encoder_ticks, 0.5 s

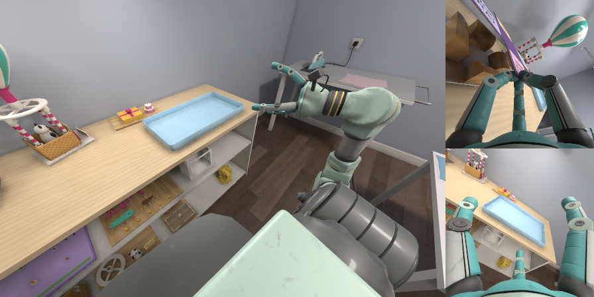R joints 6 47 69 138 -120 107 -121, 344 -426 300, 94 31 -13, 31 -95 2, 142, tips 0 -82 147, 71 41 147, -71 41 147. L joints 48 62 -41 54 -32 51 -106, 665 517 138, 88 -48 -2, 2 1 100, 0, tips 0 7 147, 5 -5 146, -5 -5 145. Torso joints 254. Base. Head -38 44. Camera 89 -50 494, 57 -45 -69, -62 -79 0
2121,2585,2838,3618,682,3263,675,142,0,-82,147,71,41,147,-71,41,147,2589,2752,1582,2668,1679,2629,845,0,0,7,147,5,-5,146,-5,-5,145,254,0,0,2048,1614,2544

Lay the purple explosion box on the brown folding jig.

2121,2585,2838,3618,682,3263,675,142,0,-82,147,71,41,147,-71,41,147,2598,2747,1579,2650,1672,2633,846,22,0,-15,133,-18,10,125,18,10,126,254,0,0,2048,1614,2544
